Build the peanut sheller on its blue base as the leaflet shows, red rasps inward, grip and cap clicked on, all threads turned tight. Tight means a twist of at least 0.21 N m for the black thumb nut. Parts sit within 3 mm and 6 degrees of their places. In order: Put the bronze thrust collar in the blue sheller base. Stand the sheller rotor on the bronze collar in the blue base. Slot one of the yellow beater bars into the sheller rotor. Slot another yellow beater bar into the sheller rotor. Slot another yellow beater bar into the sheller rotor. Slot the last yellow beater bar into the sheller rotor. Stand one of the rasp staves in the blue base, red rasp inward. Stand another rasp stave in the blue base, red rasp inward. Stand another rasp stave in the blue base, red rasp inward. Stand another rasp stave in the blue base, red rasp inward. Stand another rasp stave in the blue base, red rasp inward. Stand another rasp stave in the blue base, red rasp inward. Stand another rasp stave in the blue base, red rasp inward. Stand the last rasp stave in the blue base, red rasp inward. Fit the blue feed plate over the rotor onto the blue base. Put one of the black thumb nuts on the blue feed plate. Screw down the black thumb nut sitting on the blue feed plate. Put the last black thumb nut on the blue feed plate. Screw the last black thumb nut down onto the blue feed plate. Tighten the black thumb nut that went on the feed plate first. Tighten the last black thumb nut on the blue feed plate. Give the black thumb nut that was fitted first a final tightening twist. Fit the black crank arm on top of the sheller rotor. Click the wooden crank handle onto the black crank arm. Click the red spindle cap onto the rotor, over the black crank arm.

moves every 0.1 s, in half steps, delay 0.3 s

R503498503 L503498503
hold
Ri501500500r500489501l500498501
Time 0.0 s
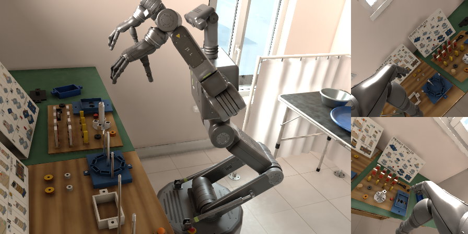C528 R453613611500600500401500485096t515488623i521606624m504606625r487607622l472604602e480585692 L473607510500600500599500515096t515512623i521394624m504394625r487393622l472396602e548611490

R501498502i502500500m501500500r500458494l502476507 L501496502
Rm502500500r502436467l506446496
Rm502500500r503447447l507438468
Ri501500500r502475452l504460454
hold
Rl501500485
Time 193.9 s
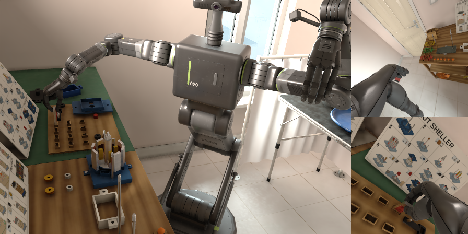C528 R380680585500600500405500468005t515537625i524557626m507557626r490540561l479540554e433626666 L595584459500600500540500591096t515512623i521394624m504394625r487393622l472396602e644600502

R501482497
R501472491500498500500
R504456480500494500500r500501499l500501499
R509446451500486500500
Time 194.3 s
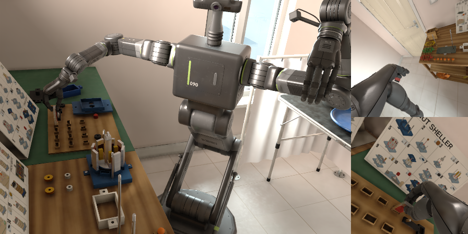C528 R379679585500600500405500468005t515537625i524557626m507557626r490541558l479540552e433626666 L595584459500600500540500591096t515512623i521394624m504394625r487393622l472396602e644600502

R517442414500478500500
R525444388500470500500
R534448377500464500500
R542452376500462500500
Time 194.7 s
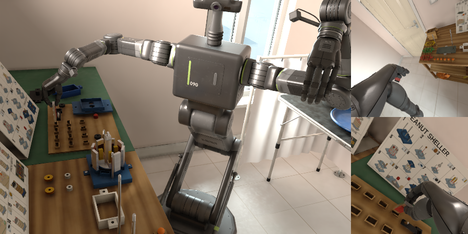C528 R380671580500600500407500463005t515537625i524557626m507557626r490542557l478541551e431625664 L595584459500600500540500591096t515512623i521394624m504394625r487393622l472396602e644600502

R550456380500462500500
R560460383498460501500
R568462384498460501500
R577466390498458501500e478466417
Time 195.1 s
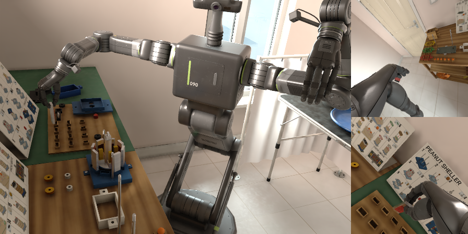C528 R386661557500600501418500443005t515537625i524557626m507557626r490542556l478542551e421618649 L595584459500600500540500591096t515512623i521394624m504394625r487393622l472396602e644600502

R584468393498458501500e483462417 Le501498502
R592472403498458501500e488464422
R599476412498460501500e494466420
R607480417498460501500
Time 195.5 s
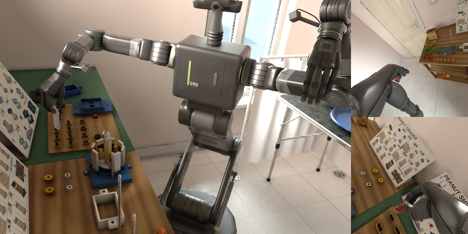C528 R400654533500600500437500422005t515537625i524557626m507557626r490542556l478542551e414612631 L595584459500600500540500591096t515512623i521394624m504394625r487393622l472396602e644599502

R612486424497460499500
R618496431497458499500
R621506438497460499500
R612524451500466500500e510490429
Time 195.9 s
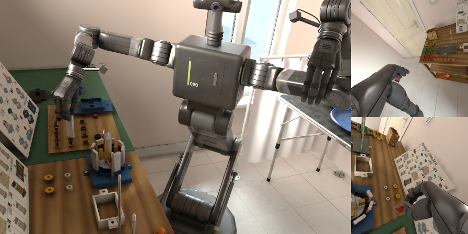C528 R419649514499600499462499407005t515537625i524557626m507557626r490542556l478542551e412605615 L595584459500600500540500591096t515512623i521394624m504394625r487393622l472396602e644599502

R593542464499472498500t501518493r499501499e511496439
R561562479499482498500
R529578492
R507576502498498501500
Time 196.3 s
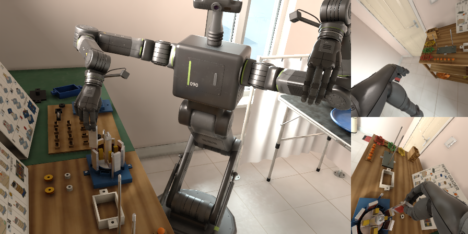C528 R443651501499600499489499401005t515537625i524557626m507557626r490542556l478542551e414602598 L596584459500600500540500591096t515512623i521394624m504394625r487393622l472396602e644599502

R499562504
R499538503
R499518503
R499508503
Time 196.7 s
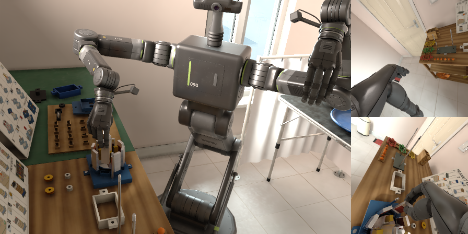C528 R451665498500600499497499400005t515537625i524557626m507556626r489543556l478542550e415606592 L596584459500600500540500591096t515512623i521394624m504394625r487393622l472396602e644600502

hold
R501500502
hold
R501500502
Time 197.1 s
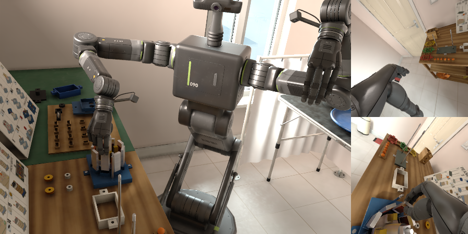C528 R451671498500600498497498400005t515537625i524557626m507556626r489543556l478542550e414609592 L596584459500600500540500591096t515512623i521394624m504394625r487393622l472396602e644600502

hold
R499498503
hold
hold
hold
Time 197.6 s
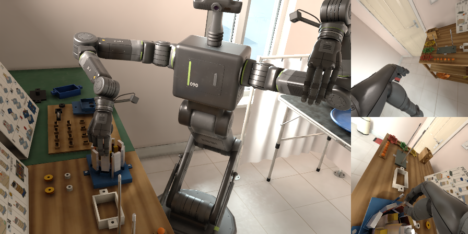C528 R451672498500600498497498400005t515537625i524557626m507556626r489543556l478542550e414609591 L596584459500600500540500591096t515512623i521394624m504394625r487393622l472396602e644600502

hold
R499496504
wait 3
R501502504498496501500
R502506506498494501500
R500508506
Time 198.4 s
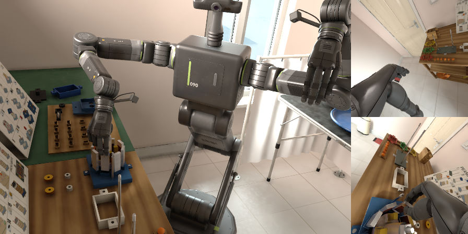C528 R451671498500600498497498400005t515537625i524557626m507556626r489543556l478542550e414609592 L596584459500600500540500591096t515512623i521394624m504394625r487393622l472396602e644600502

R499506503
R498504501
R500504500
R498502501
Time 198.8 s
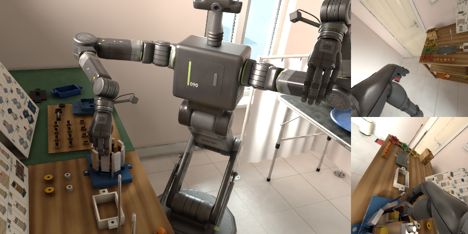C528 R451673499499600498500498400005t515537625i524557626m507556626r489543556l478542550e414610593 L596584459500600500540500591096t515512623i521394624m504394625r487393622l472396602e644600502

R498504501
R499508503t500518494
R501512504
R501508504
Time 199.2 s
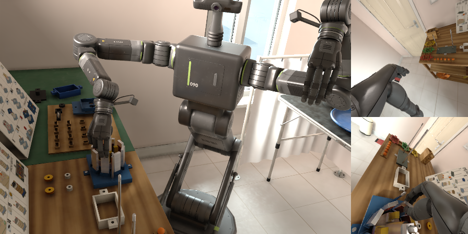C528 R451674498499600498500498400005t515537625i524557626m507556626r489543556l478542550e414610592 L596584459500600500540500591096t515512623i521394624m504394625r487393622l472396602e644600502

R501502502
hold
hold
hold
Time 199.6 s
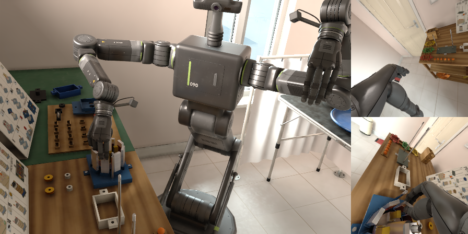C528 R451676498499600498500498400005t515537625i523557625m507557626r489543556l478542550e414611592 L596584459500600500540500591096t515512623i521394624m504394625r487393622l472396602e644600502

R501502502
R501506502t500514496i499494498m499492497
R501506502t500505499i500498499m500497499
Rt500499500i500501500m500501500
Rt500499500m500501500
Rt500498500i500502500m500502500
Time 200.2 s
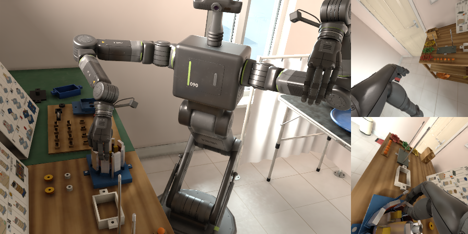C528 R451677498499600498500498400005t515537625i523557625m507557626r489543556l478542550e414612592 L596584459500600500540500591096t515512623i521394624m504394625r487393622l472396602e644600502

Rt500498500i500503500m500502500
Rt500495499i500506500m500506499r500499501l500499501
Ri500504500m500504499r500499502l501497503
Rt501498499i500501500r500498506l500499504
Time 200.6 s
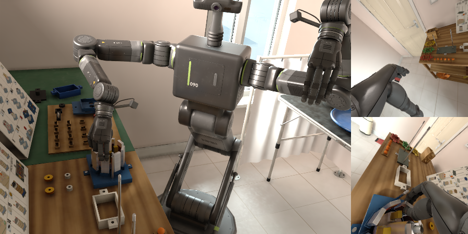C528 R451677498499600498500498400009t514535625i524559626m507558626r489543556l478542550e414612592 L596584459500600500540500591096t515512623i521394624m504394625r487393622l472396602e644600502

Rr500499504l501499503
Rl501500506
Rt500499500r501498503
Rr501498503
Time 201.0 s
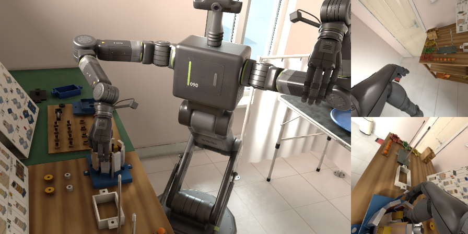C528 R451678498499600498500498400017t515532624i524563626m507563625r490541558l478539553e414612591 L596584459500600500540500591096t515512623i521394624m504394625r487393622l472396602e644600502

Rr500499503l500500502
R499492503t500498501
R499468504r500501502e500480506
R499438504
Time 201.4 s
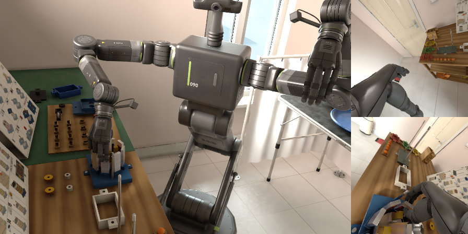C528 R451678498499600498500498400016t515532624i524562626m507563625r490539563l479539559e414612591 L596584459500600500540500591096t515512623i521394624m504394625r487393622l472396602e644600502

R497416503t500499500
R494416506t500500499
R474432522500506500500t500501500
R451458542502516499500t500499500i500502500m500502500
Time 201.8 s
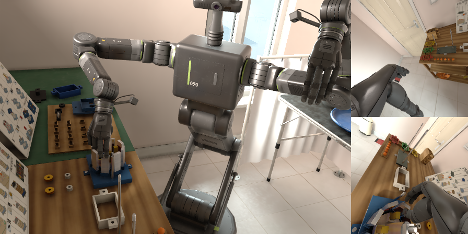C528 R451672498499600497500497400017t515530625i524562625m507563625r490540565l479539559e414608593 L595584459500600500540500591096t515512623i521394624m504394625r487393622l472396602e645599502

R426482567506524498500t500493500i500508500m500507500
R410492583508528499500t500487500i500513500m499513500
R406502595508532499500t500483500i500517500m499516500
R409506598508534497500t500486500i500513500m500513500
